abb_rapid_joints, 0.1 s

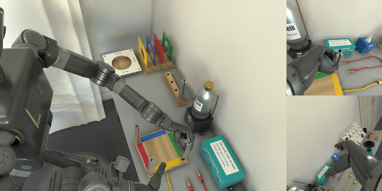R joints 52 72 -35 129 -139 67 -55, 500 -285 470, 67 57 -48, 66 -75 1, 96, tips 15 -12 123, 21 106 124, 4 106 125, -13 107 122, -28 104 102. L joints 44 13 -58 76 13 -47 95, 599 -40 134, 22 -63 -74, -94 -34 1, 15, tips 15 -32 125, 24 -61 126, 6 -62 125, -10 -43 56, -21 -40 52. Torso joints 372. Base. Camera 399 -489 1130, 2 59 -80, 100 -4 0
T_ROB_R: MoveAbsJ [52.4,72.3,-34.6,129.5,-139.1,67.1,-55.4], vmax, fine, tool0;
T_ROB_R: g_MoveTo 96.0;
T_ROB_R: Set_thumb [15.0,-12.0,123.1];
T_ROB_R: Set_index [21.1,105.7,124.2];
T_ROB_R: Set_middle [3.9,106.3,125.3];
T_ROB_R: Set_ring [-12.5,106.7,121.6];
T_ROB_R: Set_little [-28.2,104.4,102.2];
T_ROB_L: MoveAbsJ [44.1,12.8,-58.2,76.1,12.9,-46.9,94.8], vmax, fine, tool0;
T_ROB_L: g_MoveTo 14.9;
T_ROB_L: Set_thumb [15.1,-31.7,124.6];
T_ROB_L: Set_index [24.1,-61.1,125.8];
T_ROB_L: Set_middle [6.3,-62.1,124.9];
T_ROB_L: Set_ring [-10.0,-43.4,55.7];
T_ROB_L: Set_little [-21.1,-39.9,52.2];
Set_torso [372.3];
Set_base [0.0,0.0,0.0];

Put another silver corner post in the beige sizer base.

T_ROB_L: MoveAbsJ [43.5,12.3,-57.7,75.1,12.6,-46.5,95.5], vmax, fine, tool0;
T_ROB_L: g_MoveTo 0.5;
T_ROB_L: Set_thumb [17.0,-45.9,120.5];
T_ROB_L: Set_index [22.7,-53.2,123.2];
T_ROB_L: Set_middle [5.9,-55.4,122.2];
T_ROB_L: Set_ring [-10.1,-43.6,55.3];
T_ROB_L: Set_little [-20.5,-39.9,52.6];
